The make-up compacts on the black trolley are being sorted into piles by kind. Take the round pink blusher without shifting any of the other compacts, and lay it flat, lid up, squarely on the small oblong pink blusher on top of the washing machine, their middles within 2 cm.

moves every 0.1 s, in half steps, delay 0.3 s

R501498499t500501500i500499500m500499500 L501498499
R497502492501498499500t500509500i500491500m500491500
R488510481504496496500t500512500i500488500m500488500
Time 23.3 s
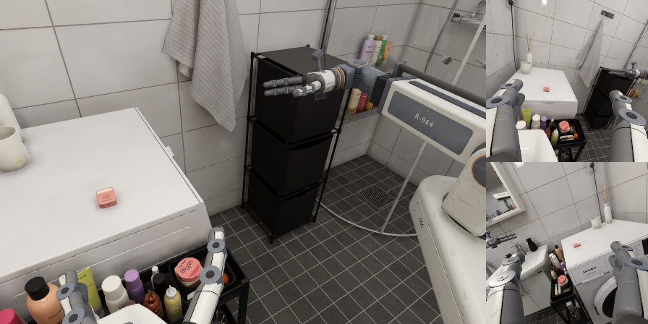C536 R529577433409508459463531587126t500425646i512574647m488574647e593571435 L478569298468507595593484532126t500575645i512426647m488426647e521566247

R470522465508494488500t500511500i500489500m500489500
R454534450511490483500t500508499i500490499m500490499
R442542439515488478500t500506500i500489500m500489500
R436548434516486477500t500506500i500489500m500489500
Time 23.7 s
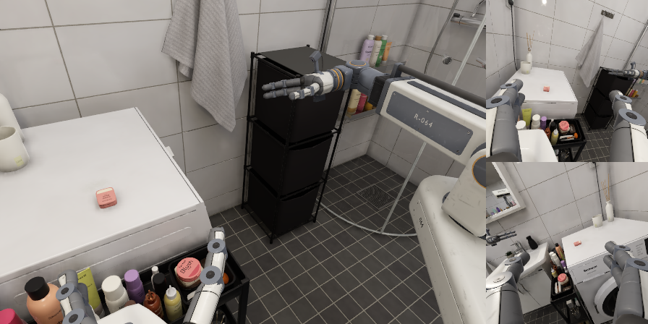C536 R525579429411513456462530587108t500437646i512562647m488562647e589571433 L478569298468507595593484532126t500575645i512426647m488426647e521566247

R436548428514486475500t500506500i500489500m500489500
R439548425514488475500t500507500i500496500m500496500
R443546421516488477500t500508500i500496500m500496500
R448546417517488478500t500508500i500497500m500497500
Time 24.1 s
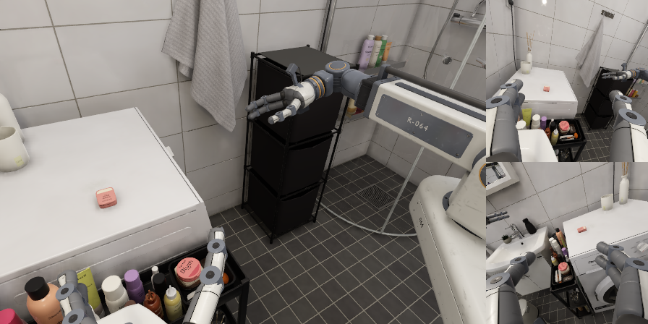C536 R512590415419532450458528586088t500444646i512549647m488549647e575570425 L478569298468507595593484532126t500575645i512426647m488426647e521566247

R452544416516490479500i500492500m500492500
R456544411516490479500t500500499i500498500m500498500
R460546410518492481500t500499500i500499500m500499500
R463548410518494481500t500512499i500492499m500492499
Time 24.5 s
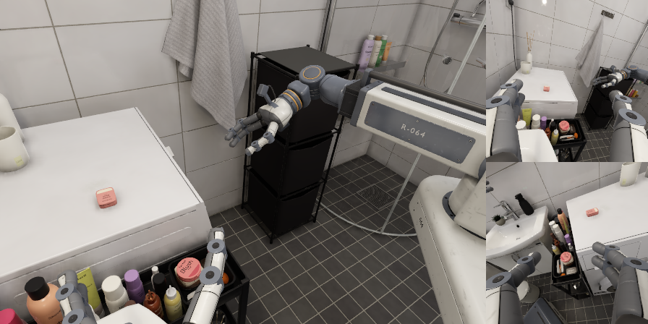C536 R501601398430550449455525586074t500453646i512544647m488544647e561570412 L478569298468507595593484532126t500575645i512426647m488426647e521566247

R468552411518496484500t500502500i500502500m500502500
R471558414519496485500
R471566419523500486500
R470572429526502489500
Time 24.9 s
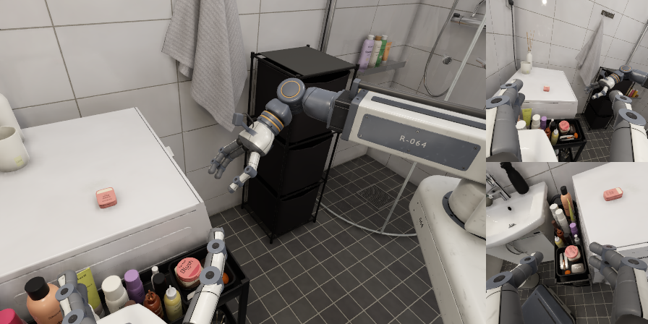C536 R493612379441566453454520586063t500459645i512539646m488539646e550572395 L478569298468507595593484532126t500575645i512426647m488426647e521566247

R469582448528506493500
R469588469530508497500
R471582487527508500500
R476570497521508500500
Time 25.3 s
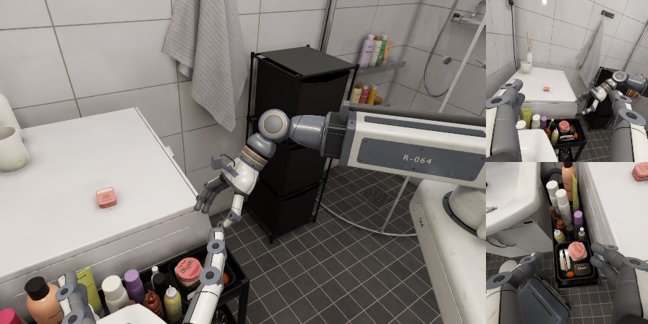C536 R486629364447578467456507590073t500454645i512544647m488544647e542579377 L478569298468507595593484532126t500575645i512426647m488426647e521566247

R482552499516506501500
R487536499510504501500
R494520500
hold
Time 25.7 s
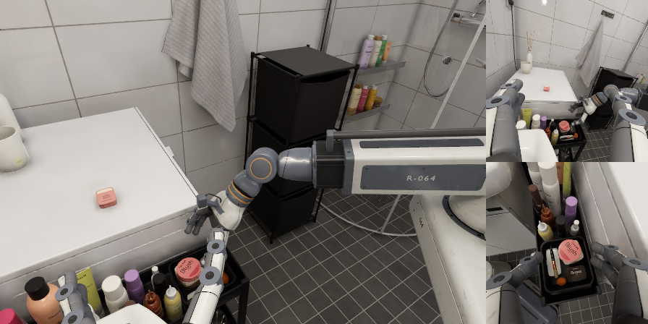C536 R480645363445582483461492592073t500454645i512544647m488544647e537589368 L478569298468507595593484532126t500575645i512426647m488426647e521566247

hold
hold
hold
hold
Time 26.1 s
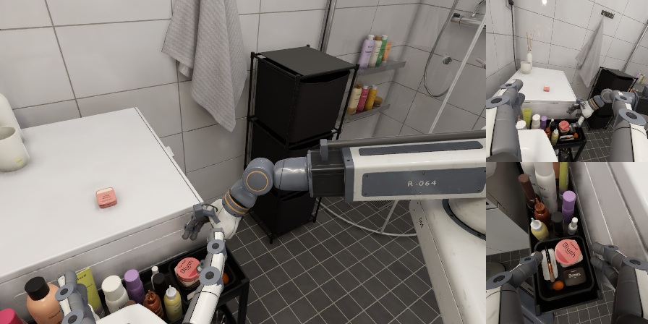C536 R479647363445582485462491592073t500454645i512544647m488544647e537591368 L478569298468507595593484532126t500575645i512426647m488426647e521566247

hold
R501496501
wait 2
R501500501
R497514500
R490532499
R483544498503500500500
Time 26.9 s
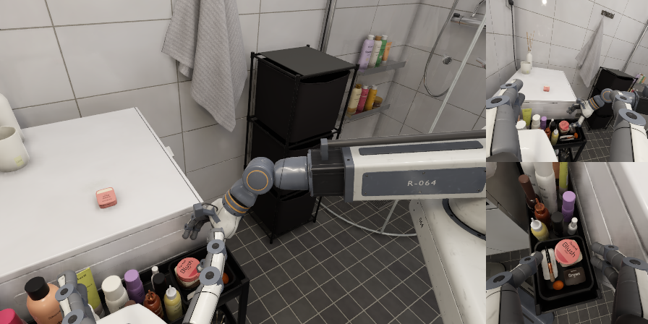C536 R479647363445582485462491592073t500454645i512544647m488544647e537591368 L478569298468507595593484532126t500575645i512426647m488426647e521566247

R483548498
R484544496
R489538498t500504500i500496500m500496500
R490526499t500512500i500488500m500488500
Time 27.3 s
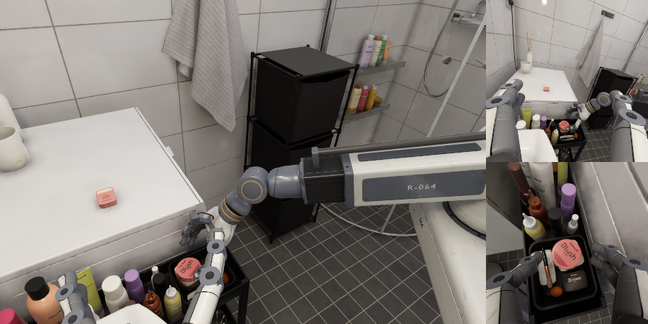C536 R476656363445583486462490592073t500454645i512544647m488544647e533598367 L478569298468507595593484532126t500575645i512426647m488426647e521566247

R494516500t500512500
R497506500t500503500i500498500m500498500
Rt500505499i500497499m500496499
Rt500508499i500496499m500493499 L501498501
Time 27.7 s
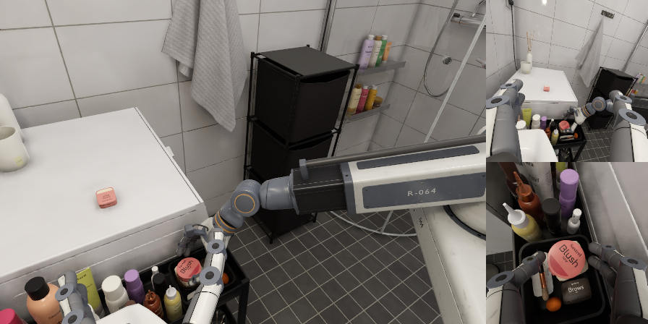C536 R474663362445583486462490592056t500463646i512536647m488536647e530604367 L478569298468507595593484532126t500575645i512426647m488426647e521566247

Ri500495499
Rt500509499i500494500m500491499
Ri500495500m500490499
Rt500509499m500489499
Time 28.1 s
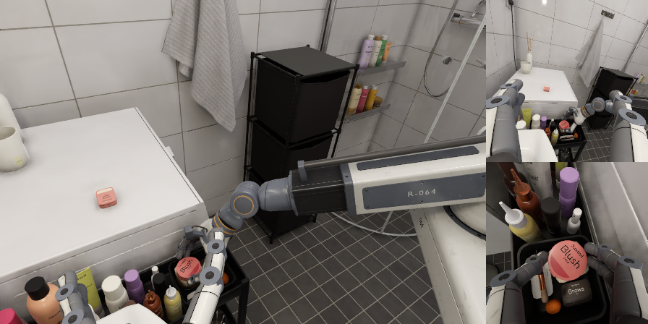C536 R473663362445583486462490592052t500465645i512532646m488537647e530604367 L478569298468507595593484532126t500575645i512426647m488426647e521566247

hold
hold
R501488499
R504478498497502500500
R510460498499506501500
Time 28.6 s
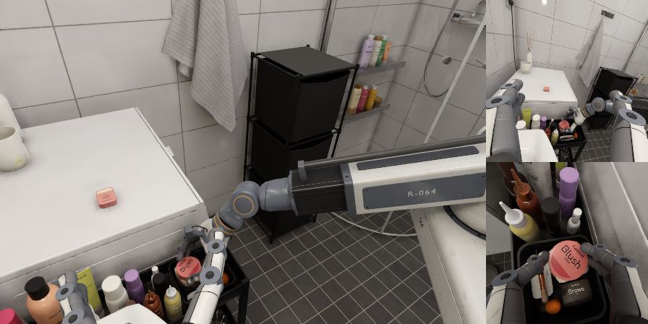C536 R473663362445583486462490592049t500466646i512528646m488537647e530604367 L478569298468507595593484532126t500575645i512426647m488426647e521566247

R515444498500508500500
R517426494500510500500
R510412492500514500500
R494404492500516500500
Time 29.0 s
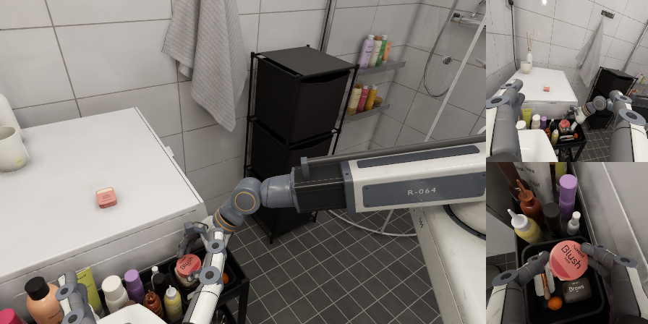C536 R475657362445582487464490593049t500466646i512528646m488537647e533598366 L478569298468507595593484532126t500575645i512426647m488426647e521566247

R473402494500514500500
R452408502500514500500
R437418510500514500500
R426430522500512500500
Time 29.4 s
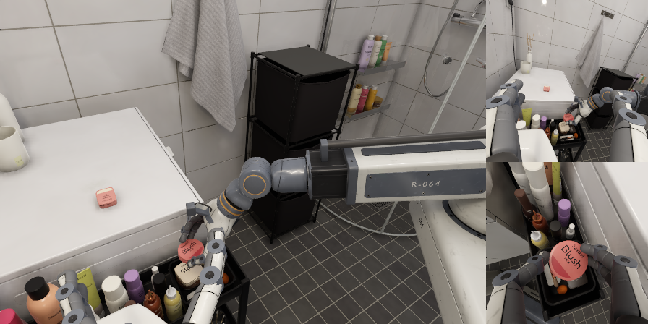C536 R475639361444582493474490596049t500466646i512528646m488537647e533583362 L478569298468507595593484532126t500575645i512426647m488426647e521566247

R421442533500510500500t500507498m500488498
R423454546499510501500
R427466550499508501500
R438476547501506501500
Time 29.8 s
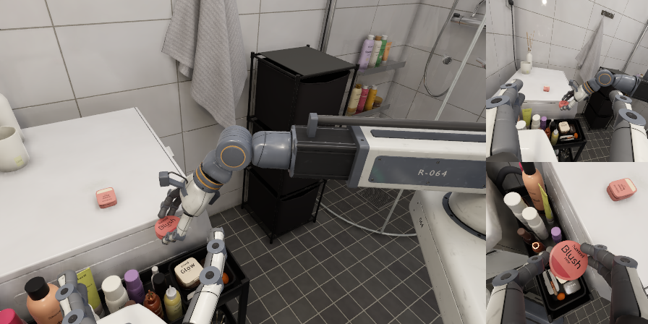C536 R460623364444583499483490598049t500466646i512528646m488537647e517571363 L478569298468507595593484532126t500575645i512426647m488426647e521566247

R449482541t500508499
R464486527
R477490519
R489494509
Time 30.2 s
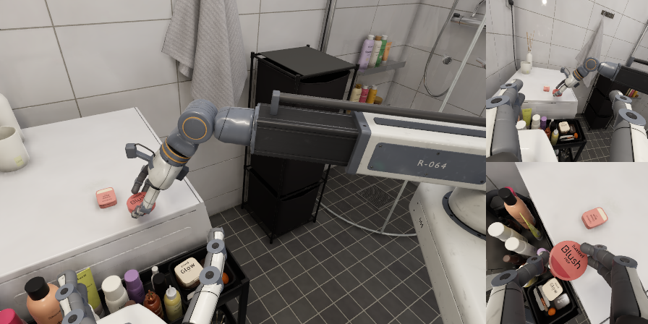C536 R446617374444583502489490599049t500466645i512528646m488537647e503566370 L478569298468507595593484532126t500575645i512426647m488426647e521566247

hold
hold
hold
hold
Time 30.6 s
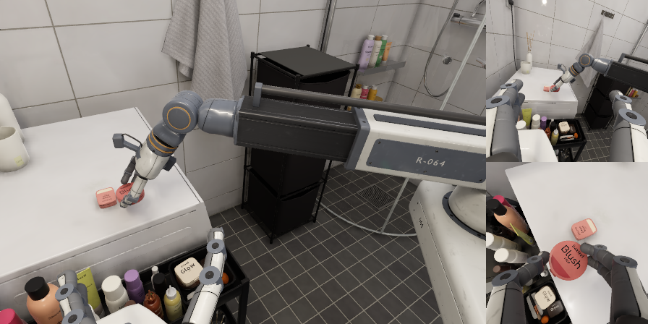C536 R441615378444583502489490599049t500466645i512528646m488537647e500566372 L478569298468507595593484532126t500575645i512426647m488426647e521566247

hold
R488498508
R471502517
R456506525
R449508526499502501500
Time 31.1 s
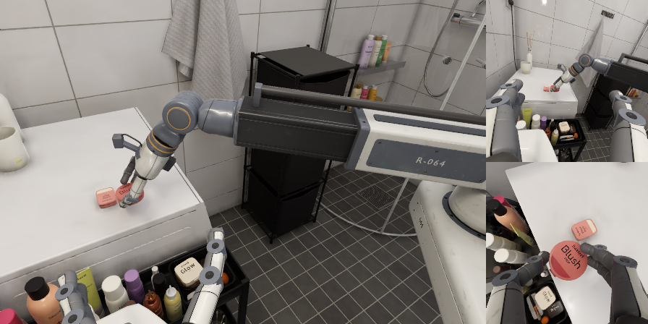C536 R441615377443582502489490599049t500466645i512528646m488537647e499566373 L478569298468507595593484532126t500575645i512426647m488426647e521566247

R450510525
R457512523
R464514519
R470516516
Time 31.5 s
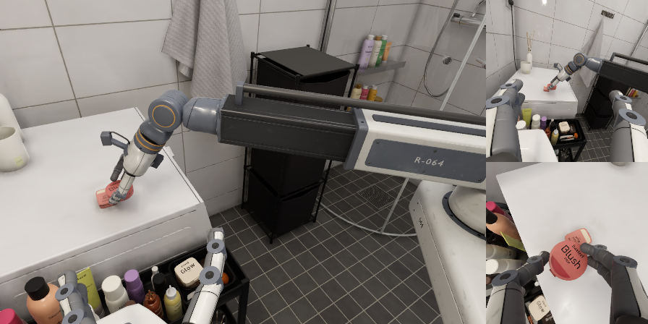C536 R432617382443582502489490599049t500466645i512528646m488537647e491567376 L478569298468507595593484532126t500575645i512426647m488426647e521566247

R479516511
R488516508
R496512504
R499508501
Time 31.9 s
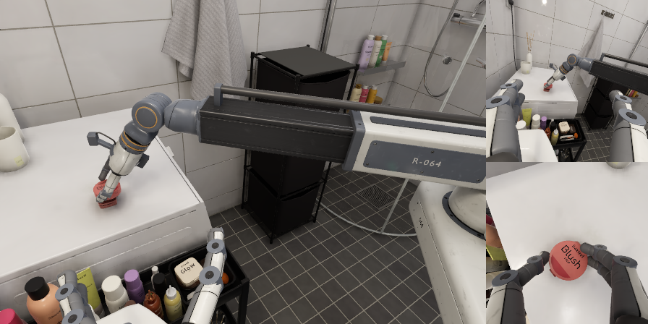C536 R423621386443582502489491599049t500466645i512528646m488537647e481571380 L478569298468507595593484532126t500575645i512426647m488426647e521566247

hold
hold
R503498500
hold
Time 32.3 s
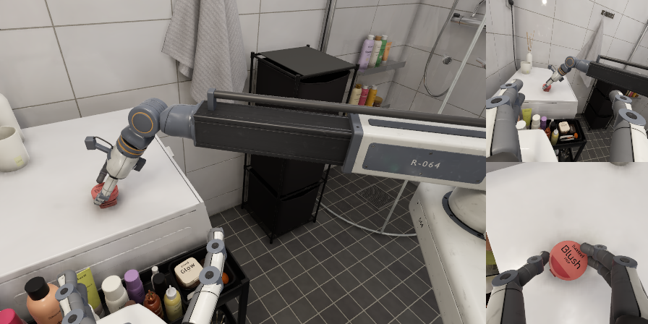C536 R421624387443582502489491599049t500466645i512528646m488537647e480573381 L478569298468507595593484532126t500575645i512426647m488426647e521566247

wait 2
Rt500504500m500494500
Rt500501500m500499500
Rt500499500i500502500m500502500
Rt500497500i500503500m500503500
Rt500496500i500505500m500504500
Rt500495500i500510500m500504500
Rm500502500
Rt500498500m500498500
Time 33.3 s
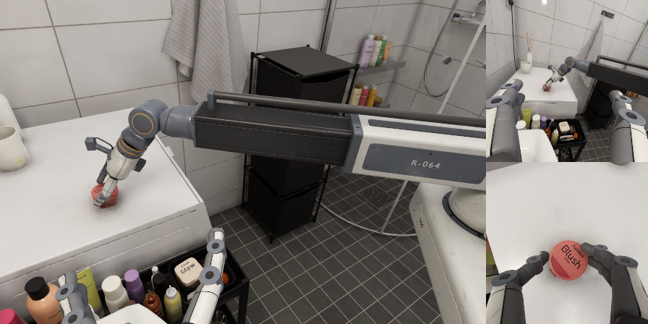C536 R421624387443582502489490599054t500463646i512529646m488540647e481573381 L478569298468507595593484532126t500575645i512426647m488426647e521566247

R503492500t500493500i500510501m500504500
R508486500t500486500i500515501m500511500
R514476499i500513500
R521464500
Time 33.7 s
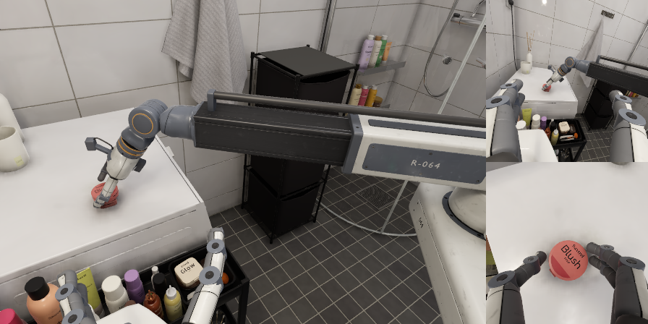C536 R421624387443582502489491599063t500459646i512538646m488542647e481573381 L478569298468507595593484532126t500575645i512426647m488426647e521566247

R530452500
R537440498
R540438498
R535442500
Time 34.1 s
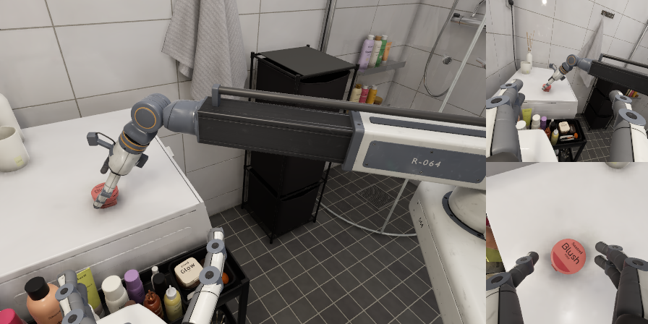C536 R425619387443582502489491599089t500446646i512552647m488552647e485567381 L478569298468507595593484532126t500575645i512426647m488426647e521566247

R530452500
R521464500
R513478501
hold
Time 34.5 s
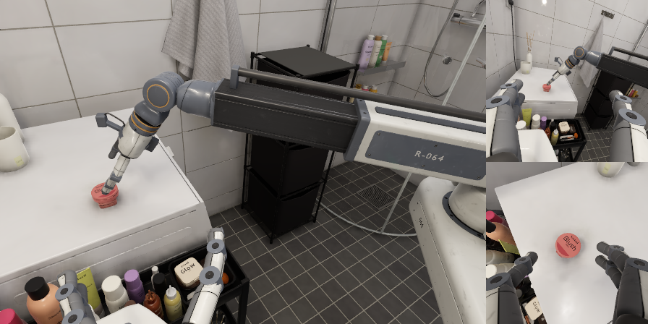C536 R431608387443582502490490599090t500446646i512553647m488552647e490560380 L478569298468507595593484532126t500575645i512426647m488426647e521566247

R503496500
hold
hold
hold
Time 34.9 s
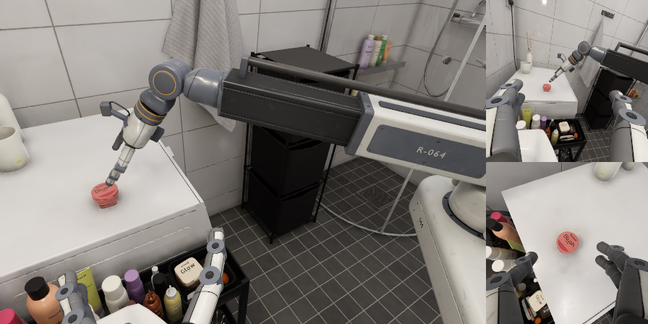C536 R434603387443582502490490599090t500446646i512553647m488552647e493556380 L478569298468507595593484532126t500575645i512426647m488426647e521566247

hold
hold
hold
hold
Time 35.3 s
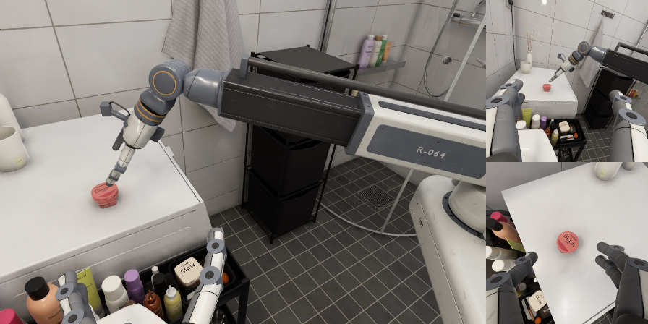C536 R434603387443582502490491599090t500446646i512553647m488552647e493556380 L478569298468507595593484532126t500575645i512426647m488426647e521566247

hold
hold
hold
hold
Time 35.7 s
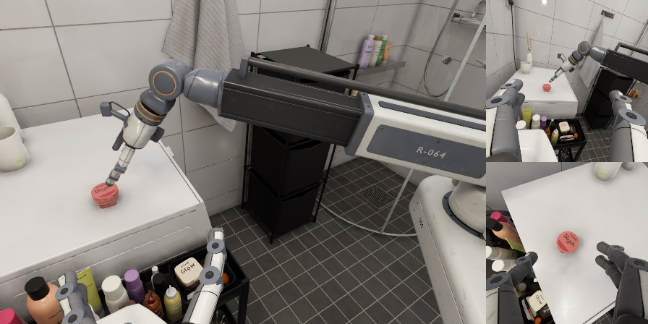C536 R434603387443582502490491599090t500446646i512553647m488552647e493556380 L478569298468507595593484532126t500575645i512426647m488426647e521566247

done
